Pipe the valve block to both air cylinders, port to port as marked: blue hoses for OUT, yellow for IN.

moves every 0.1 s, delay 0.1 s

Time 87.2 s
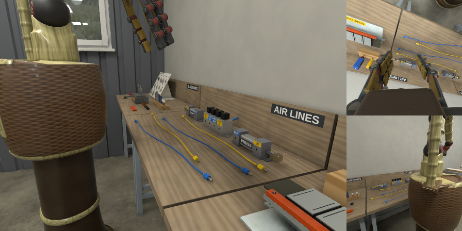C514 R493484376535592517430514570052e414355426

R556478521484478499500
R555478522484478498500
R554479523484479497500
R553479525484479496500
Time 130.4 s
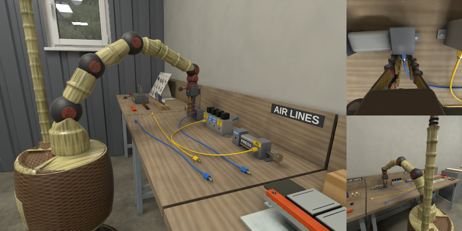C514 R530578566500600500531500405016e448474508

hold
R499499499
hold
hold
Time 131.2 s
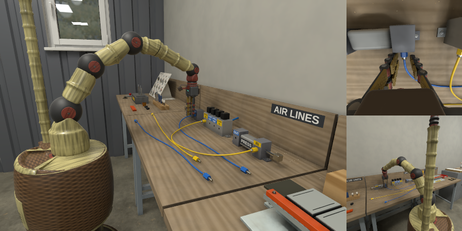C514 R529578565499600500531500405031e447473508

R489473475501501499500
R493468459504503495500
R499471446507506491500
R504476439510509488500
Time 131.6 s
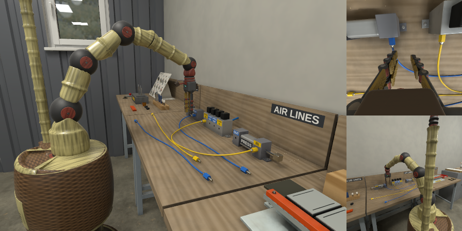C514 R526566549507600506527504404034e436460494

R508481437512511486500
R511486437512513486500
R513488437511514487500
R514491437510516489500
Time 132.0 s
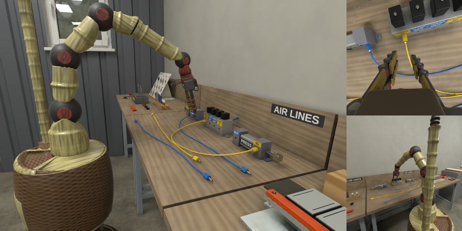C514 R530560521530593520511518402034e420450476

R514492436508518490500
R515494435505520493500
R515495436503521495500
R516497436501521497500
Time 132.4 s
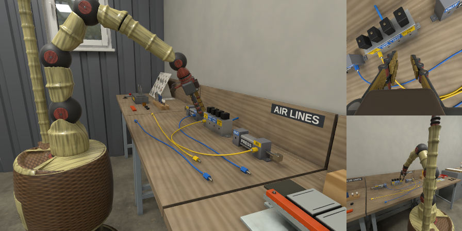C514 R536558493546587518486528405034e413447467

R516498436499521499500
R517500435499521500500
R517501435499521501500
R518502436499521502500
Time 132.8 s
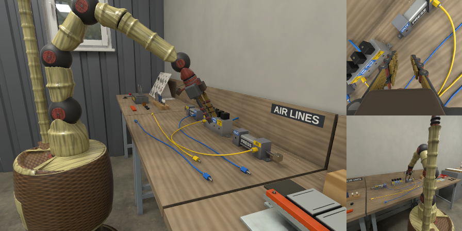C514 R543558465550587504458528414034e417448462

R518503436500521504500
R517505437502521507500
R517507437503520511500
R517511438504517514500
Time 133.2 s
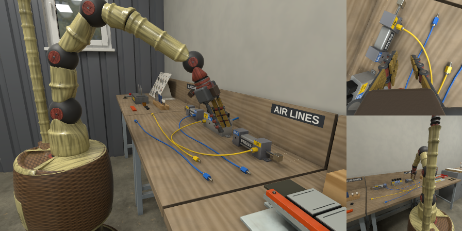C514 R550561437539592494431525432034e429453455

R517513440505515516500
R515516446505514517500
R512517454505512518500
R507518468504509516500
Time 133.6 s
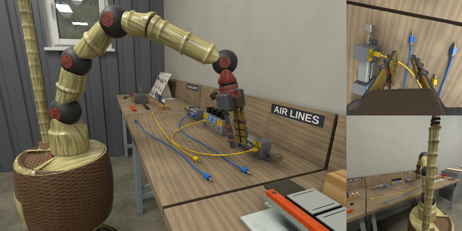C514 R557568414513599497414510449034e451467443

R504518480503507513500
R501512492502505508500
R499505498501503504500
hold
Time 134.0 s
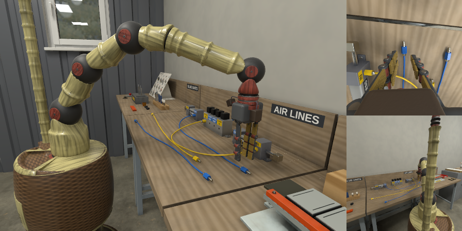C514 R559574408499600501410500456034e461477438

R498499500
hold
hold
hold
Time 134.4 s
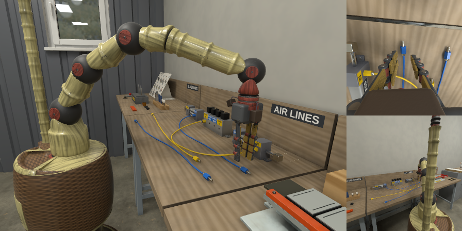C514 R558575408499600500410499457034e462477438

hold
R498497501
R497497501
hold
hold
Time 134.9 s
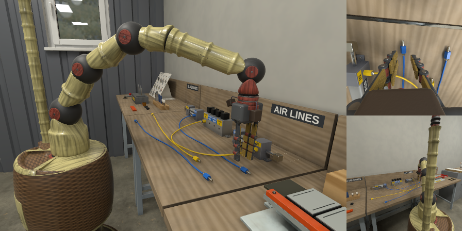C514 R558574408499600500410499457034e461477438

hold
R499503501500500500493
R500509501
R500515501499499500500
R500517500
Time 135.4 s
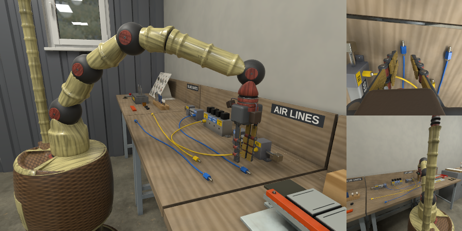C514 R558577408499600500410499456034e463478438

R499515500
R499512500500500499500
R498507501
R498504501500500500473
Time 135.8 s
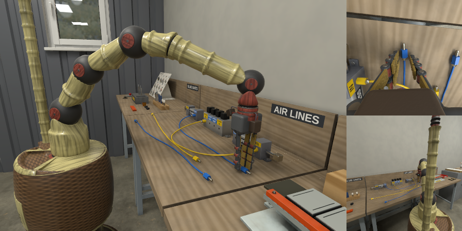C514 R559585409499600500410499456027e464480437

hold
R499499499
hold
hold
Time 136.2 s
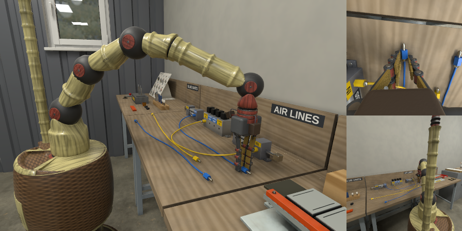C514 R559585408499600500410499456017e464481437

hold
R499495500
R498490502500500499500
R496477507500499497500
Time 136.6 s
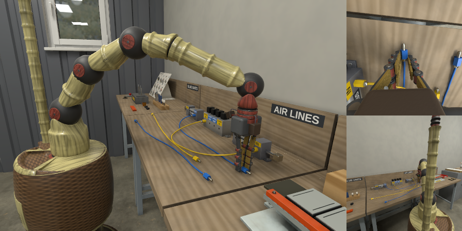C514 R559585408499600500410499456016e463480438

R493466515499498495500
R489462527497495489500
R486467538495491484500
R483472545493488481500
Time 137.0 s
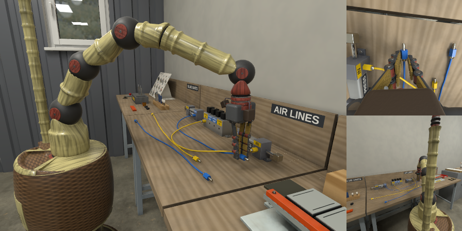C514 R556572417512599496413508451016e448464446

R482478550492486480500
R481484554492482481500
R481488558492478483500
R481491560493475488500
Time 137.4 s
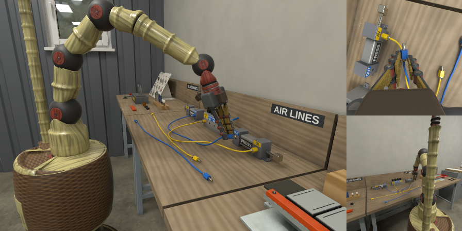C514 R549564440541591490433523430016e425451458

R480494562494473493500
R481498563494471498500
R481501563495471501500
R482504563495471504500
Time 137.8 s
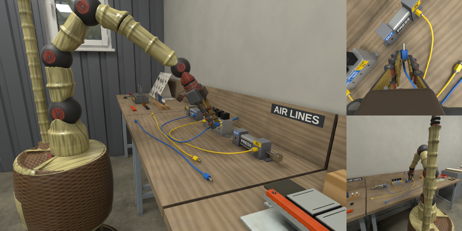C514 R541563467552586500469519407016e415448464

R484506563495471507500
R486509564493473512500
R489512564491476517500
R493516560490479521500
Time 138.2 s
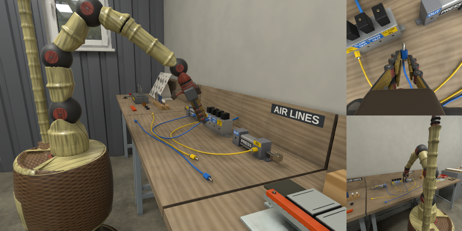C514 R535567494537592510507508401016e422450472

R498520552490483523500
R503520541492487521500
R508518527495491515500
R508512514497495509500
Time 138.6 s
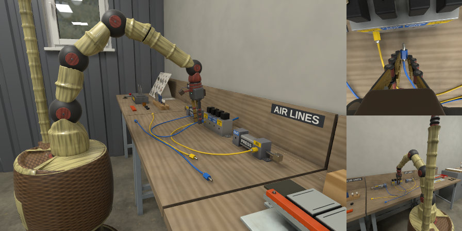C514 R535575515506600501529500404016e443462484

R505506505
R502501502
Re509500503
R499498501500500500500
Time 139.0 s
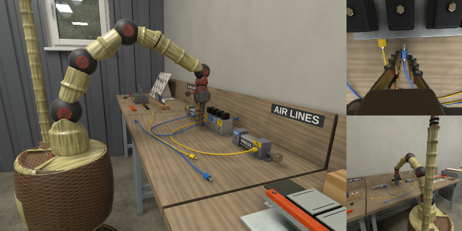C514 R538578517501600500532500405016e447464485

hold
R499499500
hold
hold
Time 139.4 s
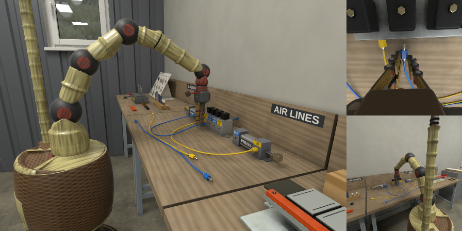C514 R538579517500600500532500405016e447464486

R499498499
hold
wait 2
R501497501
R504497502500499500500
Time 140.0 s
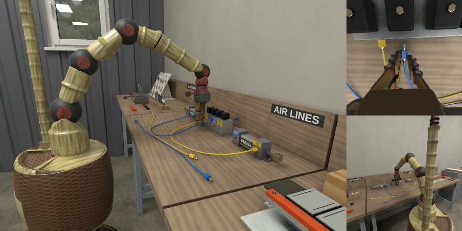C514 R538579517500600500532500405016e448465486

R506498503
R506499503
R505498503500500500500
R504497502
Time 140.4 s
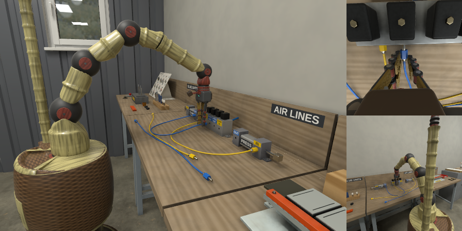C514 R541579518500600500533500406016e450467486

R504497502
R505498502
R507498503501500499500
R508497503501500498500
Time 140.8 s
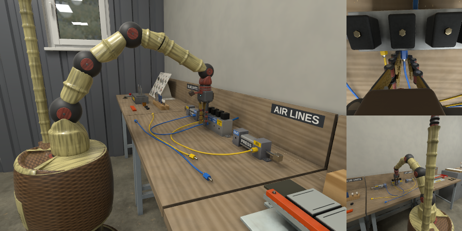C514 R543578519499600500533500406016e452468487

R511496504501500497500
R512495505
R513495505501500496500
R514495505
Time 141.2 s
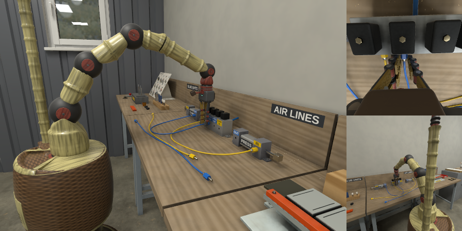C514 R544578519499600500533500406016e454470488

R514495505
hold
R506496502501500497500
R502497501501500498500
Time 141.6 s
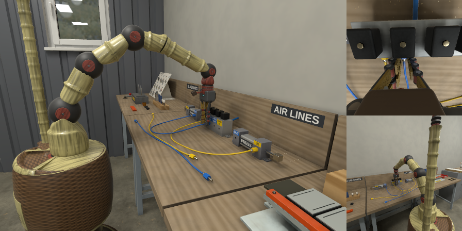C514 R545578520499600499533500406016e455471488

R498498499501500499500
R495499498500500500500
R494499498500500501500
hold
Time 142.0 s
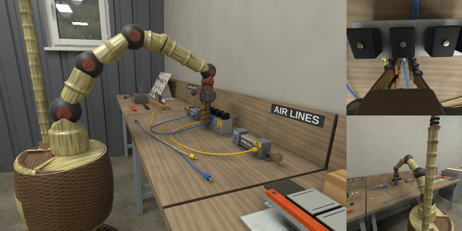C514 R545578520499600500533500406016e453469487

hold
R497497499500500500500
hold
hold
hold
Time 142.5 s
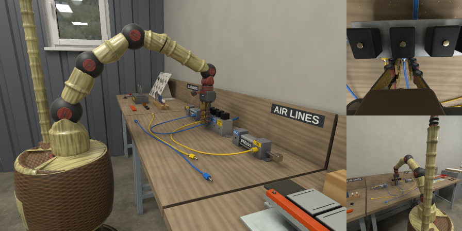C514 R545578520499600500533500406016e453469487

R497497499500500500514
hold
hold
hold
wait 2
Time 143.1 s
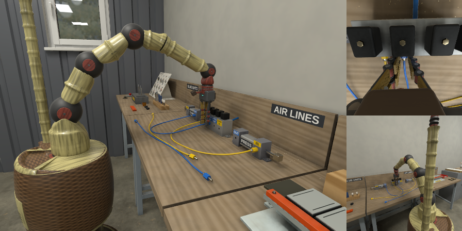C514 R545578520499600500533500406026e453469487

hold
hold
hold
hold
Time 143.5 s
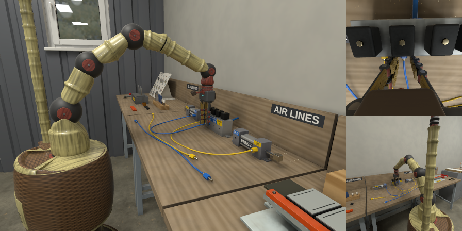C514 R545578520499600500533500406030e453469487

hold
hold
R498498501500500501500
hold
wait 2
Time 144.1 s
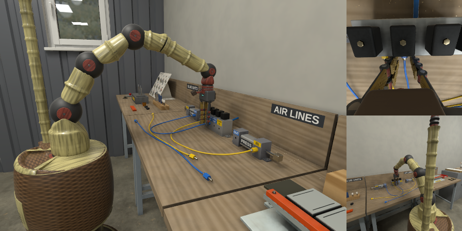C514 R545578520498600500533500406030e454469487

R496497499500500500504
R492494497
R486484491500501499500
R481473484501501497500
R478467473503504491500
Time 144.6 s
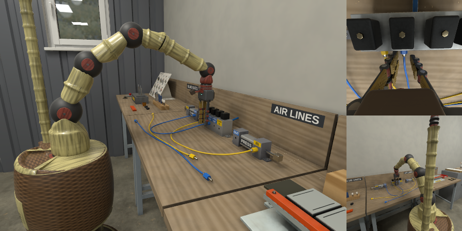C514 R541574517499600500533500405033e447463484

R477467463505507486500
R478472458508509482500
R481478456509511480500
R483484452510516481500
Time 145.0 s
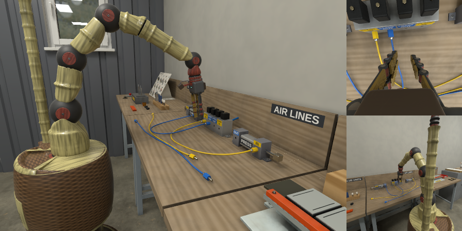C514 R532562501523597508522503403034e420448471

R484486447511520482500
R485490443509524487500
R485493441507527493500
R486498441506528499500
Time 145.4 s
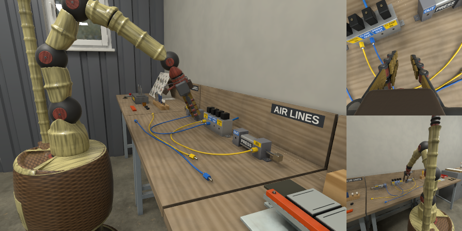C514 R525557478548587510493516401034e400443464

R487502440505529503500
R488507440504528508500
R488512441504527513500
R489518446504524519500
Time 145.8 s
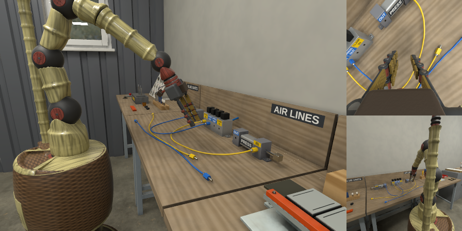C514 R519559453544590499453522415034e400443461

R491523454505520524500
R494524467505515524500
R496523480503512522500
R497516491502508516500
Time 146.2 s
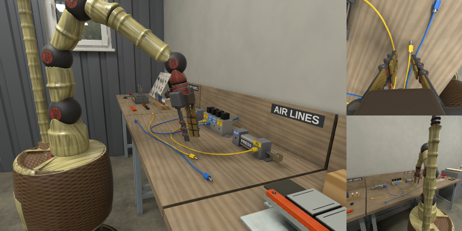C514 R515569435513599499427509433034e421448454

R497508498501504509500
R497501500
R498499500499500501500
hold
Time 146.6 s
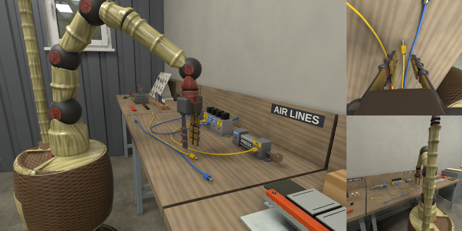C514 R515573434501600500422500437034e426450453

hold
hold
hold
R499503501500500500493
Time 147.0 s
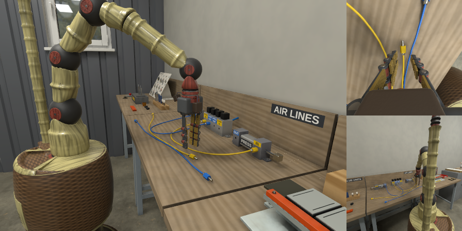C514 R515573434500600499423500437034e426451453

R500509501
R501516501501500500500
R501518501
R500514500
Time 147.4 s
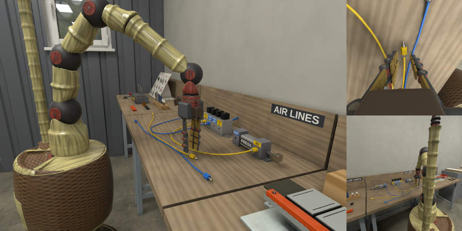C514 R516580434500600500422500437027e430453452

R500507501
R500502502
R501501502
R502500502
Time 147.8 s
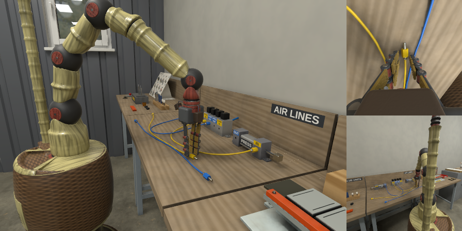C514 R516583435500600500423500437027e432454452

R502500503
R501501502
R500504501
R499505501
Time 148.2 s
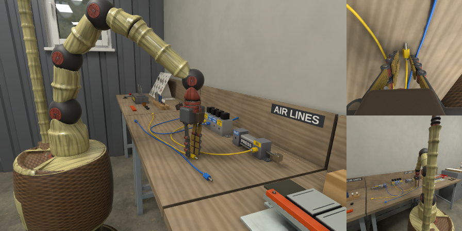C514 R517583435500600500422500437027e433454452

R499505502500500500473
R499504501
hold
R498498499
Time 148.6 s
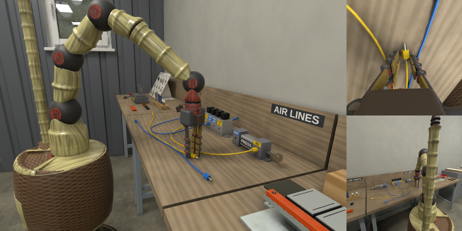C514 R517585436500600500423500437025e433455452

hold
hold
hold
hold
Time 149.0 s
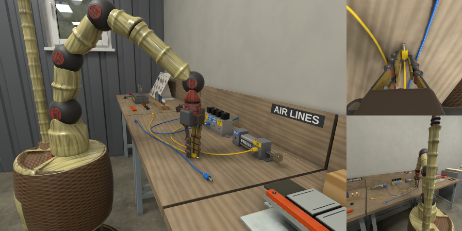C514 R517585435500600500422500437017e433455452

hold
R499496500
R499492501500500499500
R500483504500499497500
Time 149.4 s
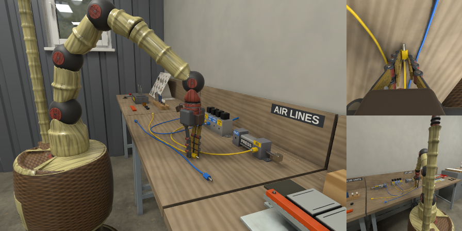C514 R517584436500600500422500437016e433454452

R501475508500497494500
R504469517498494487500
R508470526496490481500
R510474534494486477500
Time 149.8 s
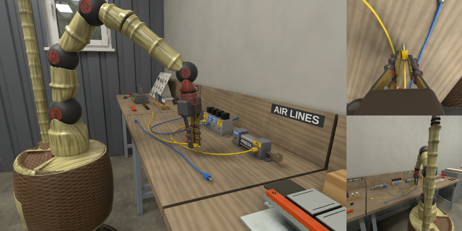C514 R520573443518598497430511430016e420448457

R512481538494482476500
R514487540493478480500
R515492541493475485500
R516496542493472491500
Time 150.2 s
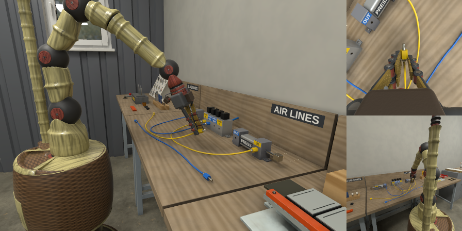C514 R526567460547588498460519410016e408446462

R515499541492471496500
R515502541491471502500
R516505541491472507500
R518509539492474514500
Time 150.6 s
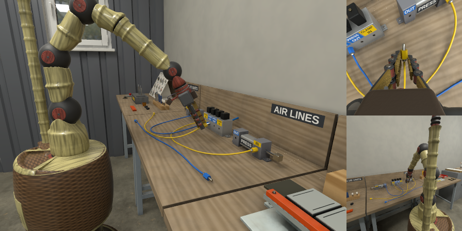C514 R534568477544589506500506400016e416448466

R518512536491478519500
R518513531492483522500
R517514525493487523500
R514512516495491518500
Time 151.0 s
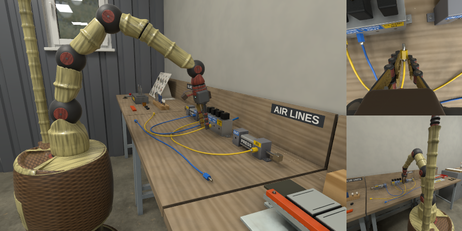C514 R542574491512599503527499404016e441458473

R510510509497494512500
R504504504499497505500
R501501501500499501500
Re509500502
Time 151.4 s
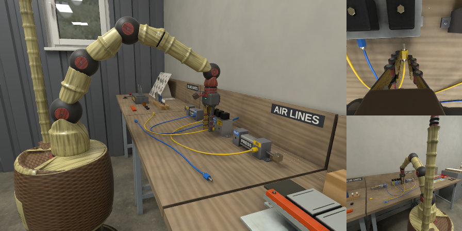C514 R545578493500600500532500405016e450465475

hold
hold
hold
R499498500500500500500
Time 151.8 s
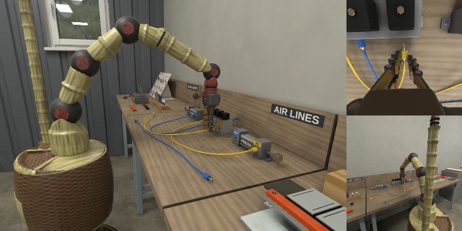C514 R546578493500600500532500405016e451464475

R499498501
R501499502
R504499502
R506498502499499501500
R506498503
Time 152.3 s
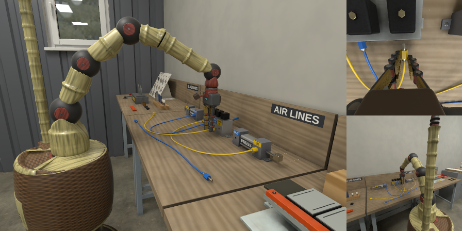C514 R547578494500600500533500405016e453466476

R506499503
R505498502
R504498502
R505498502500500499500
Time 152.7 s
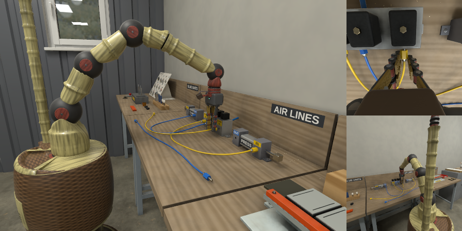C514 R550578495499600500533500406016e455468477

R507497503501500498500
R508497504
R509496504501500498500
R510496504501500497500
